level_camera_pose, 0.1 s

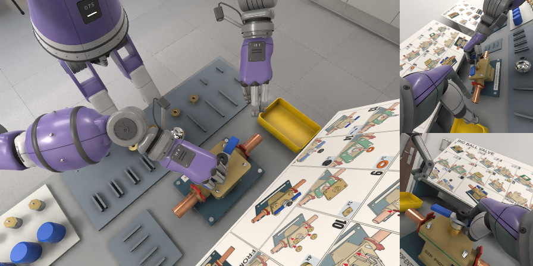R 31 513 167, 45 89 -10, 74 -43 -51, 0, tips 16 46 121, 23 54 125, 5 43 119, -10 42 59. L 110 459 339, 14 98 -15, 12 13 98, 55, tips 15 1 125, 17 -47 124, 4 -90 118, -12 -80 114. Base. Camera 605, -2 88 48, 100 2 0
R508628292545589490574457449000t500500500i500500500m500500500r500500500 L527615335514598485512513598055t500500500i500500500m500500500r500500500 B500500500

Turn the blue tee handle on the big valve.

R509628292546589499582457461000t504530482i495476488m500493496r500500499 Lt500499500i500498500m500499501r500499501
